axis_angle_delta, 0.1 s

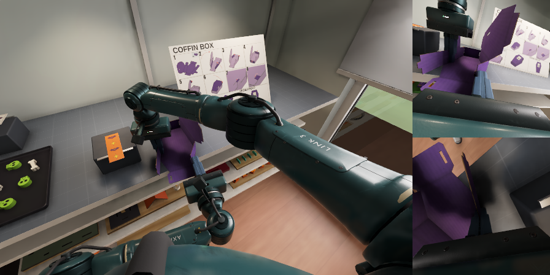R 555 31 854, -1 -8 -100, 11 99 -8, 1. L 464 -76 871, 100 7 -1, 7 -100 6, 0. Base. Head -14 43. Camera 109 -20 1307, 71 -18 -68, -25 -97 0

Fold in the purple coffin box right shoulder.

right position: 0.0 0.0 -0.1; rotation: -0.15 -0.99 -0.01 0.2; gripper: 0.0
left position: -2.6 -0.5 -0.1; rotation: -0.25 -0.97 0.00 0.5; gripper: 0.0
base: 0.0 0.0 0.0
head: 0.1 -0.1
